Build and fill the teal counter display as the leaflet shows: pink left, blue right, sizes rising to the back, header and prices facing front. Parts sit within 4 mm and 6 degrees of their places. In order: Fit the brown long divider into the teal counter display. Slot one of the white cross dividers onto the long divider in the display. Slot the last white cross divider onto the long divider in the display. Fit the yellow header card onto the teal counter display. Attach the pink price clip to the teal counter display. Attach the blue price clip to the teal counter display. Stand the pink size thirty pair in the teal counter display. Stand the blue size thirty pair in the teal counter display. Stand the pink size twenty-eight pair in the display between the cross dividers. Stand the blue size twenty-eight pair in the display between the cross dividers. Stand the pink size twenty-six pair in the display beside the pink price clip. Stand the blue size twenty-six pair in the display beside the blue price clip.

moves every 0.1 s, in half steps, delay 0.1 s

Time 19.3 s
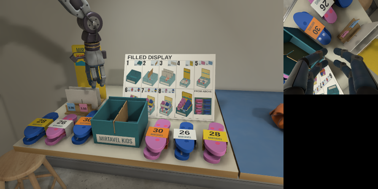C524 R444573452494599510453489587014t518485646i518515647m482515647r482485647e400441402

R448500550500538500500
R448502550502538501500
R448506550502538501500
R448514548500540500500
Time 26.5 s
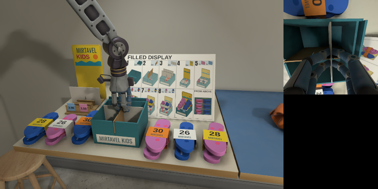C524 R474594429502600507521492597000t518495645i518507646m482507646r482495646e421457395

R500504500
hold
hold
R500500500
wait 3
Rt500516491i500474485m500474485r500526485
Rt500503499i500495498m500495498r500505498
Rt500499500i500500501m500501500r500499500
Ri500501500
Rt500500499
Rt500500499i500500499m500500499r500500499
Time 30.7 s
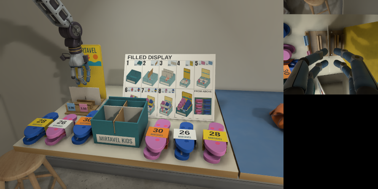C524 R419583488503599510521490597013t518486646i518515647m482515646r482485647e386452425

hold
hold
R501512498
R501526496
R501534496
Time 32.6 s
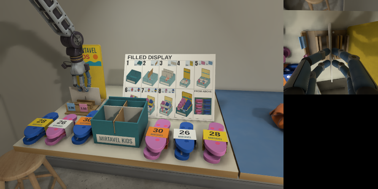C524 R419593487503599510521490597001t518492646i518509647m482510646r482492647e388457428

Rt500510495i500483491m500485492r500517491
R500502500t500521487i500468479m500470481r500532479
R500498500t500529481i500459469m500461471r500541469
R500480500t500527482i500460470m500462472
R500460500r500539471
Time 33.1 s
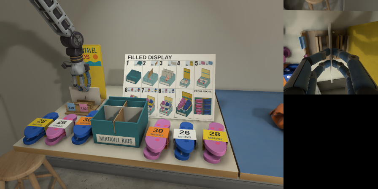C524 R419593487503599510522490597000t518494645i518507646m482507645r482495646e388457428

R501446498t500526483
R506440494
R521440475
R536446453
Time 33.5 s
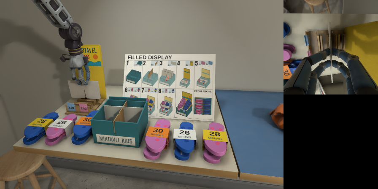C524 R420582486503599510521489597000t518495645i518507646m482507645r482495646e386451424

R548446436
R553444429
R555444423
R556448419
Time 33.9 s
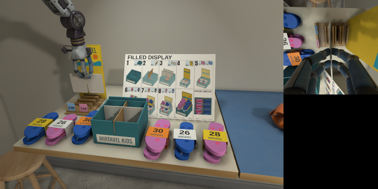C524 R429570474503599510521489597000t518495645i518507646m482507645r482495646e388441413

R552458412
R546470404
R541482400
R542490398497500501500
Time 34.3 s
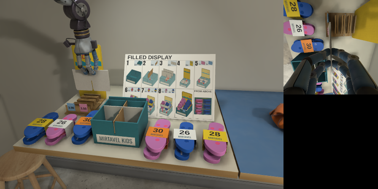C524 R440561455502599511521489597000t518495645i518507646m482507645r482495646e391433399

R546496399
R553502404496500499500
R566508414
R579516427
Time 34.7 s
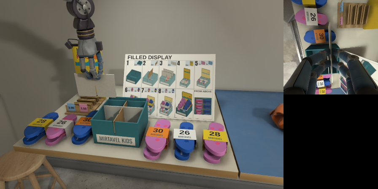C524 R449560434502600510521490597000t518495645i518507646m482507645r482495646e395430388

R582518436497500501500
R577518445
R560514459498500499500
R541512471
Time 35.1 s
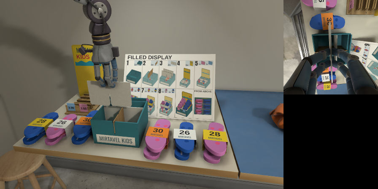C524 R465563420501600509521491597000t518495645i518507646m482507645r482495646e405435383

R521504486
R506502496498500499500
R500500500
R500500500
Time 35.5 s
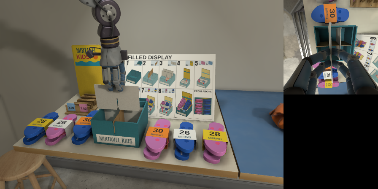C524 R471565416501600508521492597000t518495645i518507646m482507645r482495646e408437382

hold
hold
hold
R501512498498502499500
R501524498
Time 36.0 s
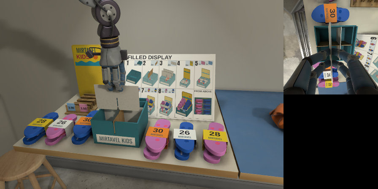C524 R471565416502600507521492597000t518495645i518507646m482507645r482495646e408437382

R502534501497502501500
R500538500
R500550500
R501562498
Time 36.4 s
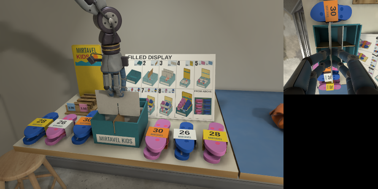C524 R471571415501600506523494597000t518495645i518507646m482507645r482495646e412440384

R500574500
R500574500
R500564500
R500548500
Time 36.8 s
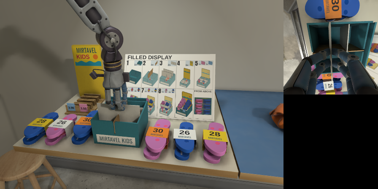C524 R471586415501600506523494597000t518495645i518507646m482507645r482495646e418448387

R500532500
R500520500
R500510500
hold
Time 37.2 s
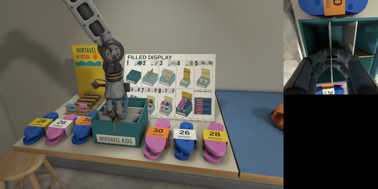C524 R471594415501600506523494597000t518495645i518507646m482507645r482495646e422453389

hold
Rt500514493i500478488m500478488r500521488
Rt500499500i500499500m500499500r500501500
Ri500501500m500501500r500499500
hold
Rt500500499
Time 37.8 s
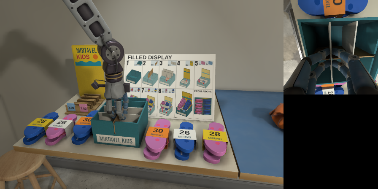C524 R471594415501600506523494597000t518492645i518509646m482509646r482493646e422453389

Rt500499500i500500499m500500499r500500499
Rt500495500i500504500m500504500r500495500
Rt500493501i500506500m500506500r500492500
Rm500506501r500492501
Rm500502501r500496501
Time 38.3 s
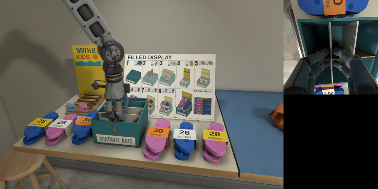C524 R471594415501600506523494597008t518488646i518512646m482513646r482489646e422453389

hold
hold
R500482500t500499501i500501501m500501500r500499500
R499462504502500501500
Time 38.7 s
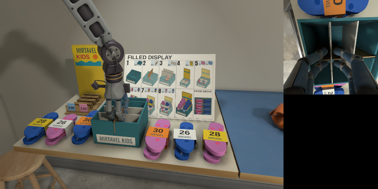C524 R471594415501600506523494597014t518485646i518515646m482515647r482485647e422453388

R489448520503500503500i500501500
R480446542502500507500
R468444565501498511500
R462446578502498513500
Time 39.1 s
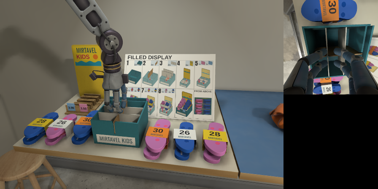C524 R469584420499600507523493597016t518484647i518516647m482516647r482484647e417448389

R458446583504498514500
R458446583506500515500
R457446585506498515500
R457448585504498514500
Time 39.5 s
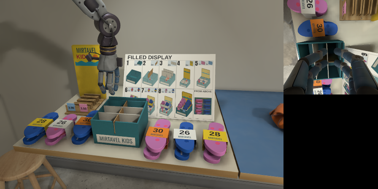C524 R459571439489599510522493597016t518484647i518516646m482516647r482484647e409444396

R457446585504498512500
R458448583504498514500
R458446583506498515500
R459448586506500515500
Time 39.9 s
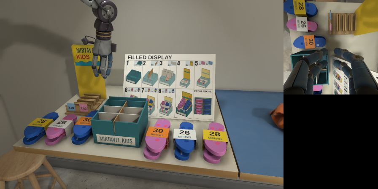C524 R451561455481597512522492597016t518484647i518516646m482516647r482484647e405443400

R458446583506500515500
R458448583504498514500
R458448583504498514500
R457448585506498515500
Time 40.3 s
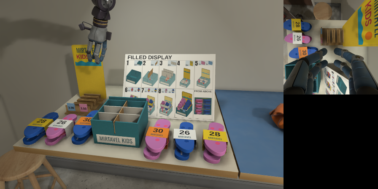C524 R442550473471595515522492597016t518484647i518516646m482516647r482484647e401445406

R458448583506498515500
R458446583504498514500
R460448584504498514500
R461452582506500513500
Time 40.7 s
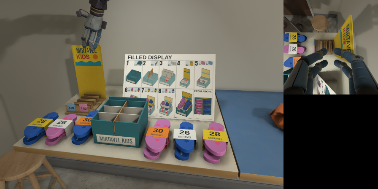C524 R433538491462591517521491597016t518484647i518516646m482516647r482484647e399449414

R464466570504500512500
R472482554503500509500
R484508535
R492522516503500503500
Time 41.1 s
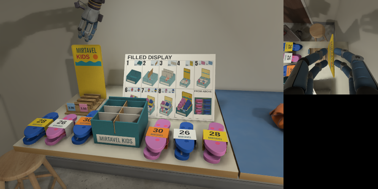C524 R426531506455587519521490597016t518484647i518516646m482516647r482484647e398456421

R498520506
hold
hold
hold
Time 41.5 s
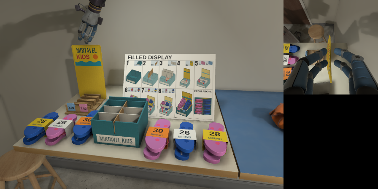C524 R425534508453586520522489597016t518484647i518516646m482516647r482484647e398458423

hold
R497518501
R497534503
R496542505
R499540502
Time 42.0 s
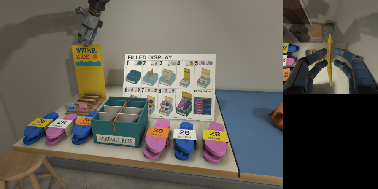C524 R424539509453586520522489597016t518484647i518516646m482516647r482484647e399460424

R499538502
R500532500
R500518500
hold
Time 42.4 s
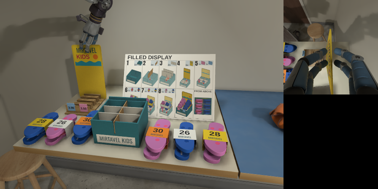C524 R424546509453586520522489597016t518484647i518516646m482516647r482484647e399462425

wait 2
Rt500505500i500497500m500497500r500504500
Rt500506500i500495500m500495500r500505500
Rt500506500m500495500r500505500
Rt500506500i500495500m500495500r500506500
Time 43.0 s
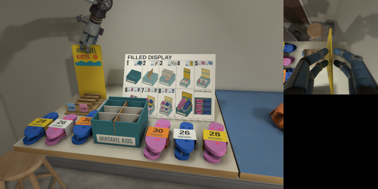C524 R424546509453586520522489597010t518488647i518514646m482514647r482486647e400462425

Rt500506500i500495500m500495500r500506500
Ri500495500m500495500r500506500
R500490500t500501500i500500499m500495500r500501500
R500474500t500512494i500483492m500485493r500517492
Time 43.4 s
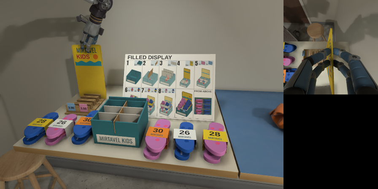C524 R424546509453586520522489597001t518494648i518511647m482509647r482491648e400462425

R500456500t500523486i500468481m500470481r500532480
R501444498t500530479i500459470m500461469r500542468
R508442488r500540469
R520446471t500528481m500462471
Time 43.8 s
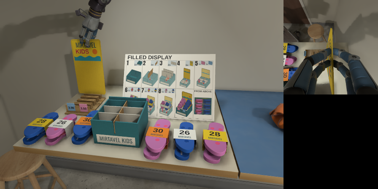C524 R424537509453586520522489597000t519496646i518509646m482506646r482494646e399459423

R535452450i500460471r500539470
R544448437
R549446428
R550446426
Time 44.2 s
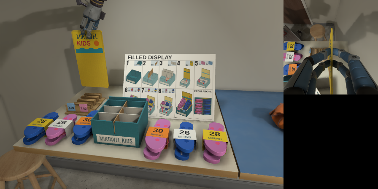C524 R431526500453586520522489597000t519496646i518508646m482506646r482494646e400453416

R549452421
R546462416498498499500
R542472411
R539482406497500497500
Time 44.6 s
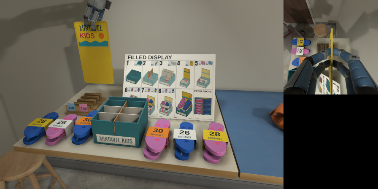C524 R441516483453586520521489597000t519496646i518508646m482506646r482494646e402445406

R540488404497502495500
R545494407
R557500416497500495500
R569502426497500495500
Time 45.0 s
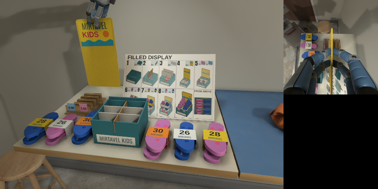C524 R450513462456587520522489597000t519496646i518508646m482506646r482494646e403439395

R576504436497500495500
R577508445497500495500
R564506458497500495500
R546504469
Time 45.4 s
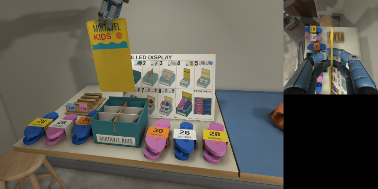C524 R467514447459589518522490597000t519496646i518508646m482506646r482494646e412443389

R527504482499500497500
R511502491
hold
hold
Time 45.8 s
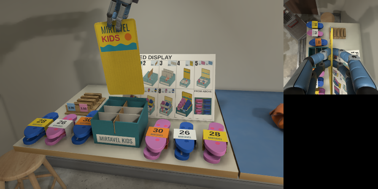C524 R472515443460590518522490597000t519496646i518508646m482506646r482494646e414444388

hold
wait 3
R500502500498498499500
R500504500496496499500
R499508502496496499500
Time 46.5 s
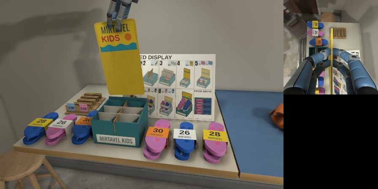C524 R472515443461590516520491598000t519496646i518508646m482506646r482494646e414445389

R499510502
R501512504
R501512504
R501512509
